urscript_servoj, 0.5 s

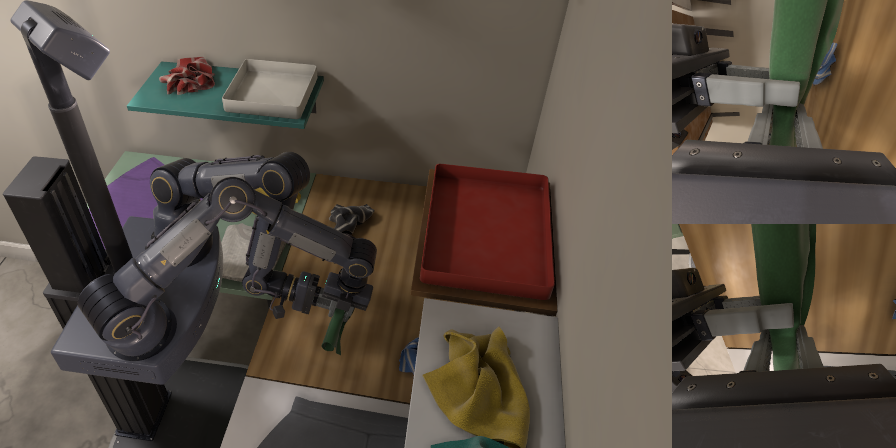R joints -49 80 -58 67 -135 -77 93, 506 17 902, -24 1 -97, 97 -6 -24, 27. L joints -20 74 -3 122 -160 92 77, 508 50 901, 98 -6 -21, -21 2 -98, 24. Torso joints 570. Base. Camera 681 -927 2154, -13 70 -70, 99 16 -2
servoj([-0.8594, 1.4005, -1.0049, 1.1776, -2.3578, -1.3369, 1.6276]) # right
rq_move(192) # right
servoj([-0.3543, 1.3001, -0.0440, 2.1241, -2.7992, 1.6015, 1.3462]) # left
rq_move(200) # left
set_torso([0.570])
set_base([0.000, 0.000, 0.0000])

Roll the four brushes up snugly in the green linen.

servoj([-0.8636, 1.3969, -1.0021, 1.1869, -2.3587, -1.3395, 1.6190]) # right
rq_move(199) # right
servoj([-0.3537, 1.3011, -0.0448, 2.1205, -2.8000, 1.6020, 1.3466]) # left
rq_move(208) # left
set_base([0.000, 0.000, 0.0001])
